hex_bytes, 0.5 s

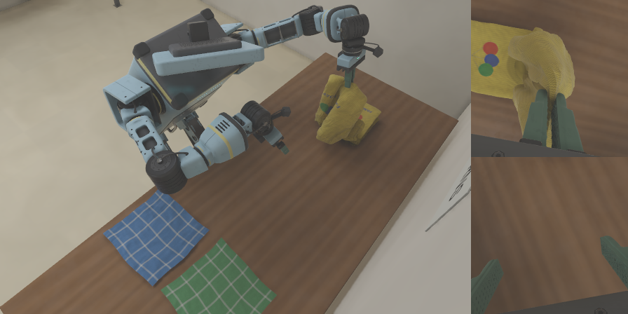R 175 917 784, 42 86 29, 56 0 -83, 109. L 443 809 970, 18 97 -17, -67 0 -74, 7. Base. Camera 1903, 3 79 61, 100 -4 0

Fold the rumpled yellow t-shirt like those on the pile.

800800800800800800032800800800800800800F00800800800
